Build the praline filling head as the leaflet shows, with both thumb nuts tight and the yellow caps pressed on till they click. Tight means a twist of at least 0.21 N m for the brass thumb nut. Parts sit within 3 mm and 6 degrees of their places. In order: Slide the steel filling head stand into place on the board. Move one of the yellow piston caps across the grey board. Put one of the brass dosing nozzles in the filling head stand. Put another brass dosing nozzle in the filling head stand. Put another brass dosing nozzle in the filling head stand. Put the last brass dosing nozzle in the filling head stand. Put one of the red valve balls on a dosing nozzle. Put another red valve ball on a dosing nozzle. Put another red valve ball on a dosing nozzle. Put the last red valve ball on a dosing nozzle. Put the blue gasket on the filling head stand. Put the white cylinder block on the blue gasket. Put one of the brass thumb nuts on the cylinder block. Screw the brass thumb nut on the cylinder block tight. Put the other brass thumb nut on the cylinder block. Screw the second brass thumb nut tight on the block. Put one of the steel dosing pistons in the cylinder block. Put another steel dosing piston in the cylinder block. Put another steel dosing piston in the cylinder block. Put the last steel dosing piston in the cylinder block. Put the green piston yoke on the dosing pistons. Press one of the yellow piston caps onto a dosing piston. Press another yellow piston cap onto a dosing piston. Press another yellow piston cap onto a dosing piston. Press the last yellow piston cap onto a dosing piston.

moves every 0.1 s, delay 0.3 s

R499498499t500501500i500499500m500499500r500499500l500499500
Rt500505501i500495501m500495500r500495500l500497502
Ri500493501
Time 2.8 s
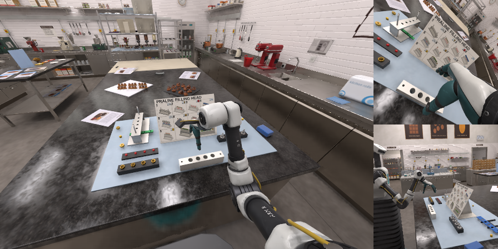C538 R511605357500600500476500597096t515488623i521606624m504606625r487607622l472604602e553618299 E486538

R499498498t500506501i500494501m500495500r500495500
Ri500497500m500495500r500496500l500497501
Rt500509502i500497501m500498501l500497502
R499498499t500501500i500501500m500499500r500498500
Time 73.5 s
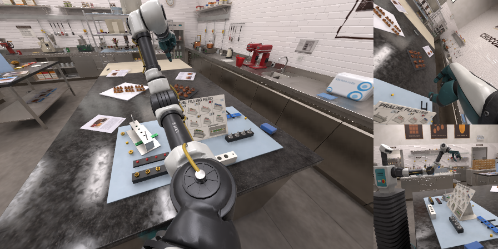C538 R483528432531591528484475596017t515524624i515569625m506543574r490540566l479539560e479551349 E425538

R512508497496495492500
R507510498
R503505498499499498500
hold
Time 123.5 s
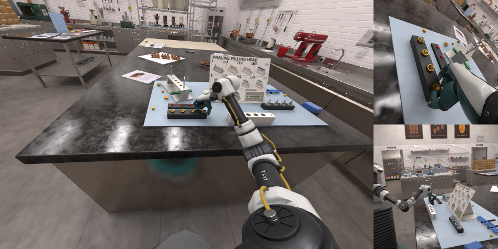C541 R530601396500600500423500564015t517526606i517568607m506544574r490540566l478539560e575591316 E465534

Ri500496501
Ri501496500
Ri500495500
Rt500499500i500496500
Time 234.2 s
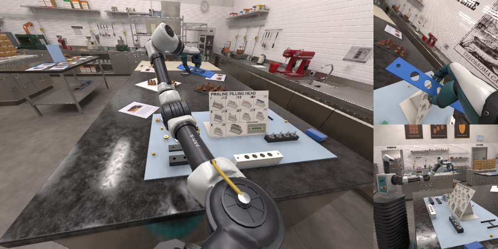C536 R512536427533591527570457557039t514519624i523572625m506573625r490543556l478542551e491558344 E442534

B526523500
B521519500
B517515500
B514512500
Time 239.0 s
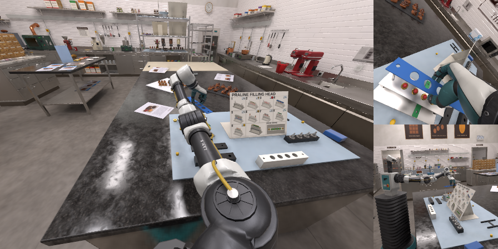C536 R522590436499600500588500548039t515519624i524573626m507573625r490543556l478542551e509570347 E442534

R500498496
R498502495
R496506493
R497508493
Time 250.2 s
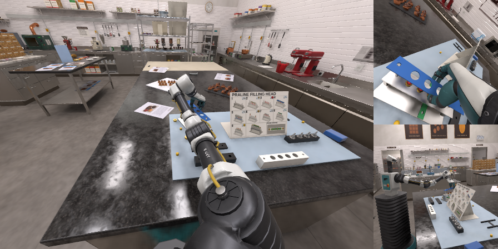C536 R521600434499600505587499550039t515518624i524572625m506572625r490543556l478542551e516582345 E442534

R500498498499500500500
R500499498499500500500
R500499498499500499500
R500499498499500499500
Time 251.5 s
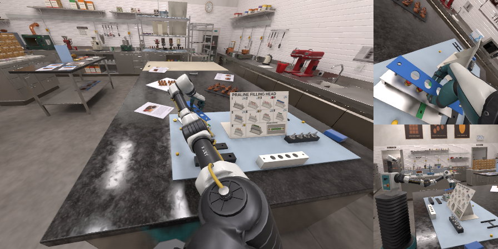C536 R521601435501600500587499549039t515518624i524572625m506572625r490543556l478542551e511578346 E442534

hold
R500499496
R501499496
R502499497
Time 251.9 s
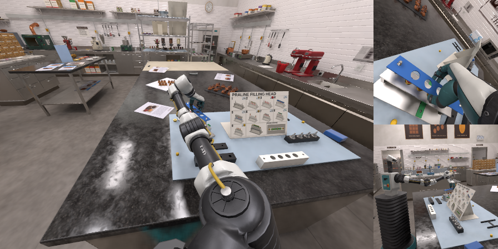C536 R521602434503600498587499549039t515519624i524572625m506573625r490543556l478542551e510578346 E442534

R502498498
R502498498t499518496i498490498m501493498
R502498498
R502499499
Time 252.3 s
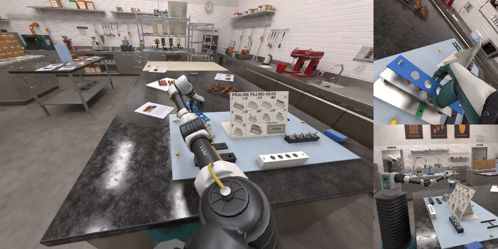C536 R521603434503600498587499549039t515519624i524573625m506573625r490543556l478542551e511579346 E442534

hold
hold
hold
R500499498
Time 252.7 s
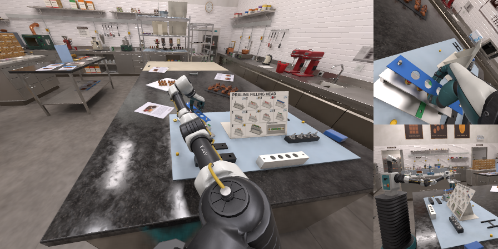C536 R521603435503600498587499549039t514518624i523572625m507572625r490543556l478542551e510578346 E442534

hold
R500500497
hold
hold
hold
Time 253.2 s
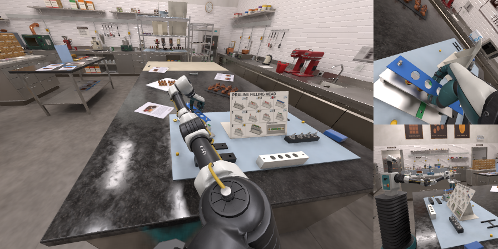C536 R521603435503600498587499549039t514518624i523572625m507572625r490543556l478542551e510578346 E442534

R501500497501499501500
R501503497
R501506497501500501500
R500507498
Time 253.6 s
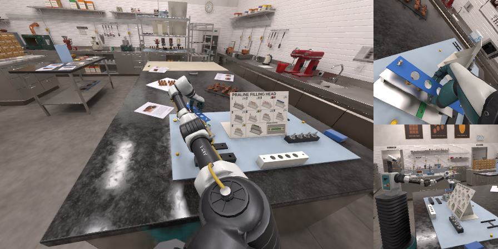C536 R521604435503600498587499549039t514518624i523572625m507572625r490543556l478542551e511579346 E442534

R500508498
R500507498
R500505497t501518497
hold
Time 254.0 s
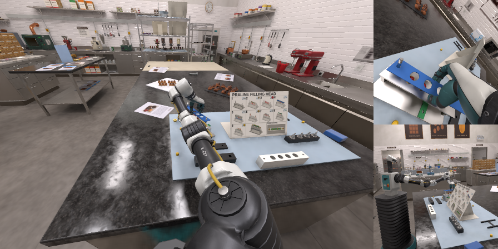C536 R521607435502600499587499549039t514518624i523572625m507572625r490543556l478542551e512581345 E442534

hold
hold
R501498497
hold
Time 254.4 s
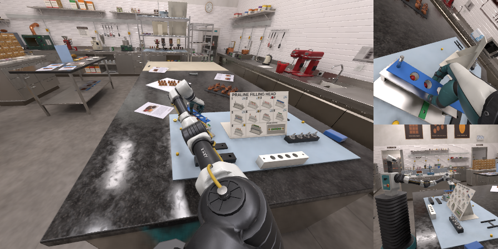C536 R521608435502600499587499549039t515518624i523572625m507572625r490543556l478542551e513582345 E442534

R501498497501500501500
R501499497502500501500
R501501497503500502500
R501502497503500502500
R501502497503500502500
R501503497
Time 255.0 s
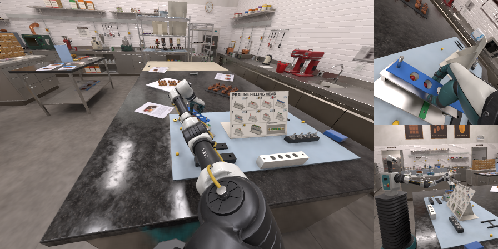C536 R521608434501600500587499549039t515518624i523572625m507572625r490543556l478542551e514583345 E442534

R501499497502500501500
hold
R500497498
hold
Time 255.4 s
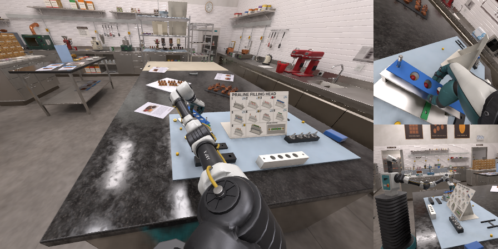C536 R521610434498600504587499549039t515518624i523572625m507572625r490543556l478542551e518587344 E442534

hold
R501501498
R501504498501499501500
R501506498t501519496i500491499m499493499
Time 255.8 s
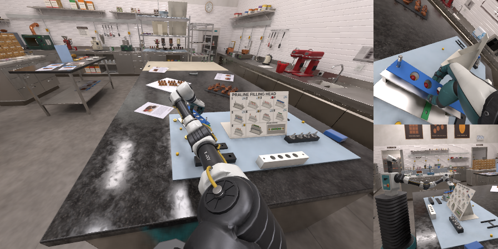C536 R521610434498600505587499549039t515518624i523572625m507573625r490543556l478542551e519587344 E442534

R501505498502500501500
R501505497
R501504498
R501504498
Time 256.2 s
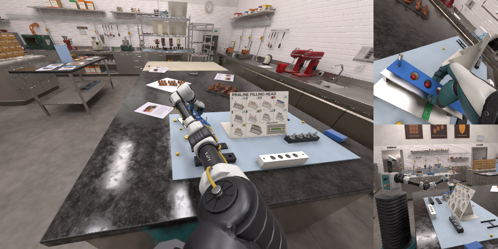C536 R521612434497600506587500550039t515519624i524573625m506573626r490543556l478542551e520589343 E442534

R500504498
hold
hold
hold
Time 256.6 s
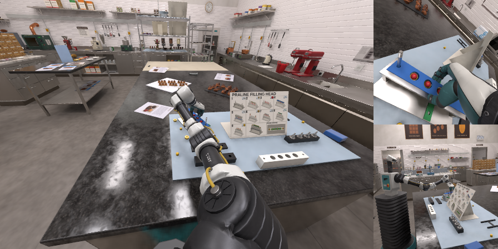C536 R521615434497600507587499549039t515519624i524573626m506573626r490543556l478542551e522590343 E442534

R501500498t500509499i499495499m500496499
Rt499500500i500499500m500499500
Rt500498500i500502500m500502500
Rt500497500i500505500m500505500
R500500498t500495500i500509500m500509501r500499502l500499501
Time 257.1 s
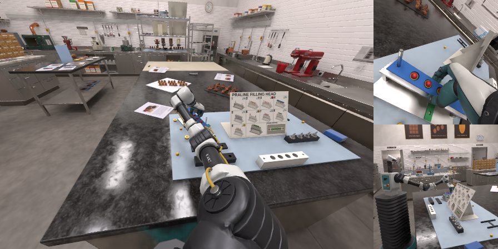C536 R521615435497600507587499549040t515517625i524573626m506572625r490543556l478542551e522590343 E442534

R500498498t500499500i500503500m500505501r500500503
R500490498500499500500t500493500i500508500m500514501r500498505l501498505
R500481498500497500500t500495500m500514500r500499504l501499504
R498475498500492500500i500505500m500506500r500498506l501498504
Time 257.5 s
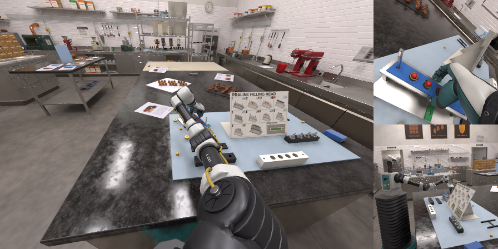C536 R521615435497600507587499549050t515513625i524580626m506577625r490543558l478541551e521590343 E442534

R495478498500487500500m500499500l500500504
R493481498500482499500m500497500r500499503
R492483499499480499500r500500502l500500502
R492485499499479500500
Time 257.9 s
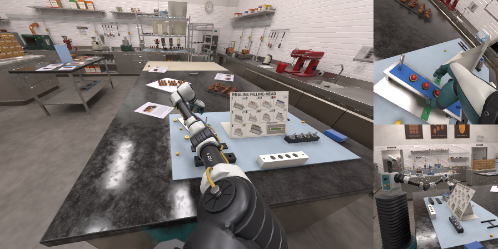C536 R520608434497600506582499558063t515508625i524586626m506587626r490540564l479539557e524589343 E442534

R492486499499479500500l501500501
R492487498500479500500
R492487498500479500500
R492488498500479500500
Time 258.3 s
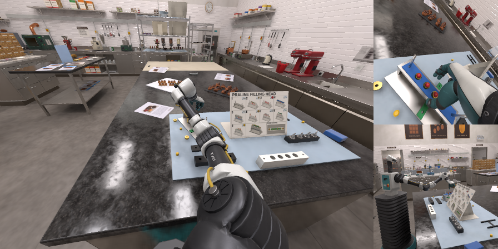C536 R517603435496600504562499579063t515508625i524586626m506586626r490540566l479539559e530588343 E442534

R491488499500479500500
R491488499500479500500
R491488499500479499500
R492489499500479499500
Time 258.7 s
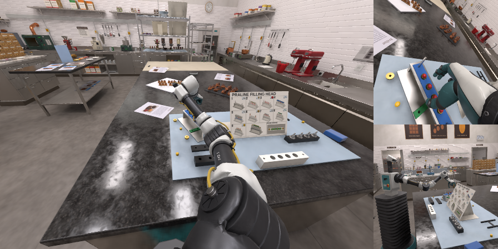C536 R513599435496600502537499593063t515508625i524586626m506586626r490540566l479539559e538585343 E442534

R491490499500479500500
R492490499500479500500
R492491499500480500500
R492491499500480499500
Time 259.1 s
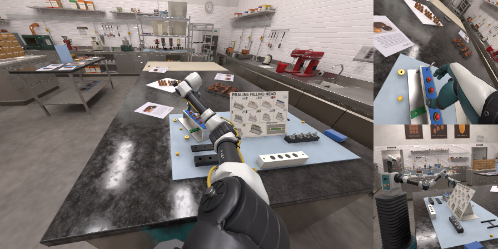C536 R509595435497600501508499600063t515508625i524586626m506586626r490540566l479539559e543581343 E442534

R491492498500479499500
R490493498500479500500
R491493499501479500500
R491494499501480500500
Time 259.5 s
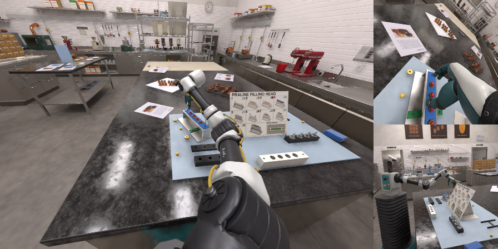C536 R506592435498600500479500598063t515508625i524586626m506586626r490540566l479539559e542578344 E442534

R492494498501480499500
R492496498500479499500
R491497498500479499500
R492500498500482500500
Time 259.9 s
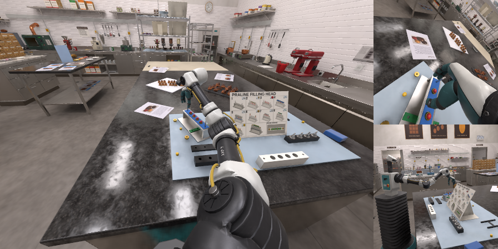C536 R502591435499600500453500588063t515508625i524586626m506586626r490540566l479539559e538577345 E442534

R493502498501484500500
R496506498501488500500
R497508498501491500500
R499506497
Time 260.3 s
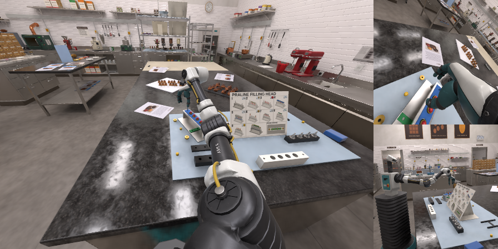C536 R499591435499600500431500573063t515508625i524586626m506586626r490540566l479539559e531575347 E442534

hold
hold
R501498497500500500500
hold
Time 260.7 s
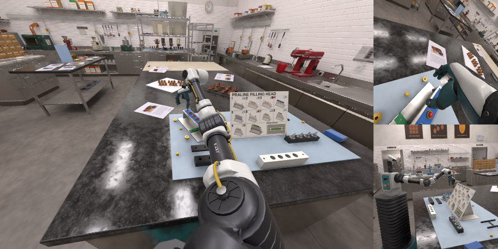C536 R498594435499600500426499567063t515508625i524586626m506586626r490540566l479539559e530575347 E442534

hold
B499500497
B497502489
B494505477
B491507464
R502496495 B488509452
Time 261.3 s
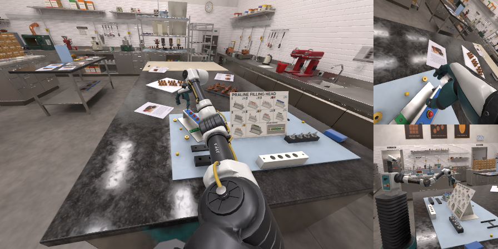C536 R498594435499600500425500567063t515508625i524586626m506586626r490540566l479539559e531575346 E442534

B486511442
B484513433
B482515426
B481516421
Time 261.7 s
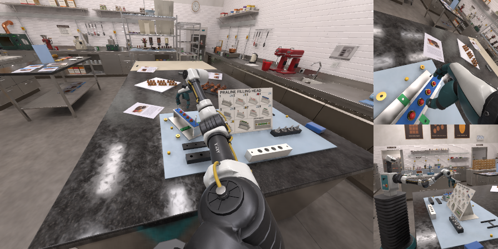C536 R499594435500600500425500567063t515508625i524586626m506586626r490540566l479539559e533574345 E442534

B480517418
B481516418
B481516418
B482516423
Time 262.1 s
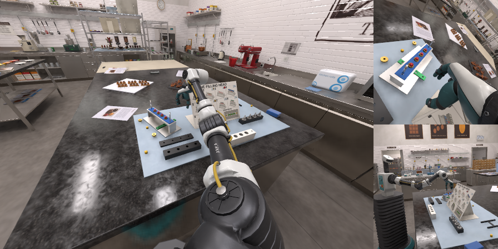C536 R498594435499600500426500567063t515508625i524586626m506586626r490540566l479539559e534574345 E442534

B482515429
B485512438
B487510446
B490508458
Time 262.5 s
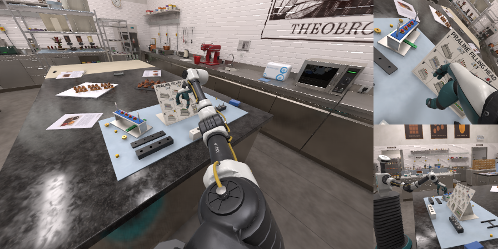C536 R498594435499600500426499567063t515508625i524586626m506586626r490540566l479539559e529574347 E442534

B492506469
B496503483
hold
hold
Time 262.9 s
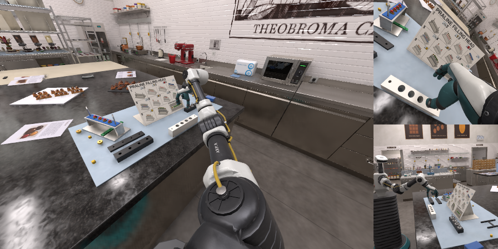C536 R498594436499600500426499567063t515508625i524586626m506586626r490540566l479539559e529574348 E442534

hold
hold
hold
hold
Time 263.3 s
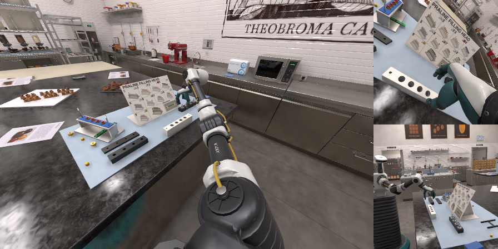C536 R498594436499600500426499567063t515508625i524586626m506586626r490540566l479539559e529574347 E442534

hold
hold
R497506496
R493516495500499500500
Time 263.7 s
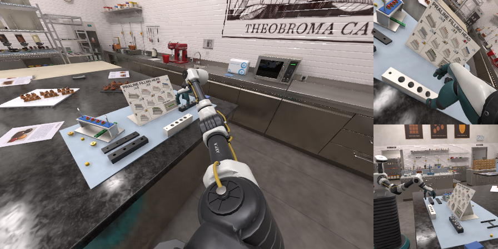C536 R498594435499600500426500567063t515508625i524586626m506586626r490540566l479539559e529574347 E442534

R490529494
R489535494500499500500
R490536493
R491531494500499500500
